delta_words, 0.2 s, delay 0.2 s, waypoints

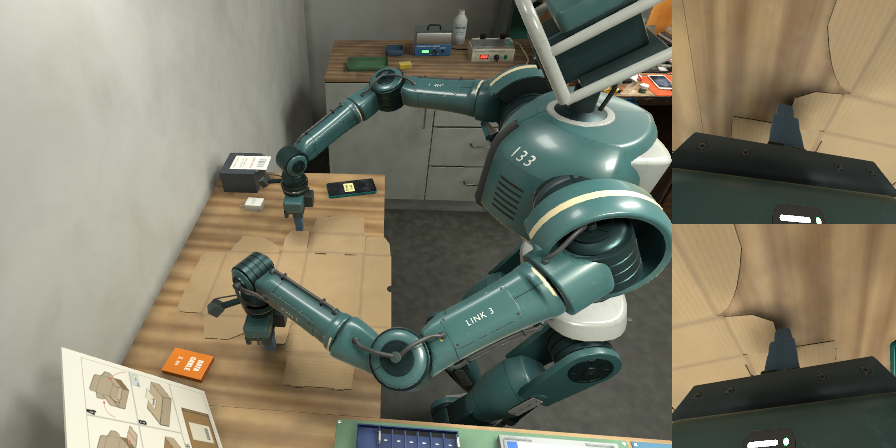R -129 769 906, 0 100 1, 9 -1 100, 0. L -167 769 530, 0 100 -1, 9 1 100, 0. Base. Camera 798, -3 65 76, 100 4 0

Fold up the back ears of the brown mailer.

R up 14 near 12 tipnear 8 ccw 1 tipleft 1 L up 14 away 14 tipaway 8 cw 1 tipright 1 B500500500
